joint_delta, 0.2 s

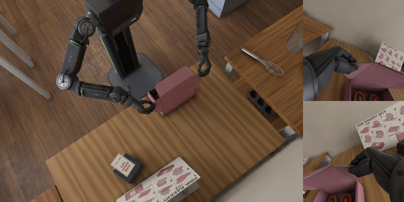R joints 32 57 -45 109 33 -21 106, 581 -172 970, 34 86 -37, 93 -37 0, 0, tips 12 32 104, 18 43 104, 4 46 106, -11 50 102, -24 42 91. L joints 54 57 -70 100 47 -10 100, 601 143 968, 22 -90 -37, -97 -24 1, 0, tips 13 -37 104, 18 -46 105, 4 -51 105, -11 -55 102, -23 -44 91. Torso joints 720. Base. Camera 978 -372 2122, -34 17 -93, 62 78 -9

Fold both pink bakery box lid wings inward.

R370415634567315379597500t502512495i500497499m500494497r501497500l500500500 L288439746577275355623500t502488495i499507497m500503499r500501500l500500500 B500500500
